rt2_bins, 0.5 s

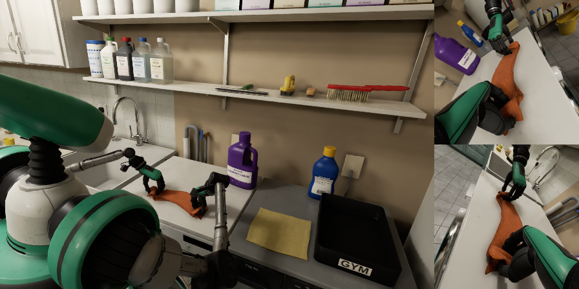R 535 -56 867, 1 3 -100, 33 94 3, 28, tips 15 21 124, 21 65 126, 4 65 125, -13 62 122, -28 66 109. L 524 198 867, 2 -1 -100, -45 89 -1, 24, tips 15 -26 125, 21 -64 126, 4 -65 125, -13 -60 122, -28 -65 109. Base. Camera -155 -549 1510, 80 48 -37, 52 -85 3

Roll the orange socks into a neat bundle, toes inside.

0 130 133 127 128 128 128 228 127 134 128 128 122 128 128 123 128 128 120 128 129 120 128 130 123 128 128 128 128 255 128 123 128 128 136 128 128 134 128 128 135 129 128 135 128 128 128 128
